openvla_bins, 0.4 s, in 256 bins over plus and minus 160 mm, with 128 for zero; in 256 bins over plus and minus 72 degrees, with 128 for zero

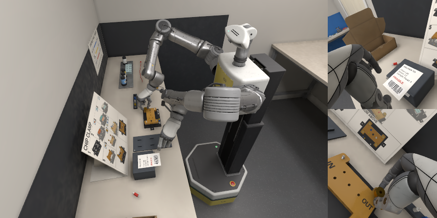R -130 -7 1253, 3 74 67, -92 29 -28, 9, tips 15 32 134, 16 68 135, 7 47 80, -11 43 71. L -14 174 892, -28 75 59, 27 -53 80, 34, tips 14 -16 125, 16 -86 127, 7 -47 80, -11 -43 71. Base. Camera 891, -2 -74 -67

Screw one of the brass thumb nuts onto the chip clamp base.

127 128 128 130 182 177 0 128 136 125 129 119 125 128 128 124 128 128 124 128 128 128 128 128 128 84 128 128 128 128 128 128 128 128 128 128 128 128 128 128 128
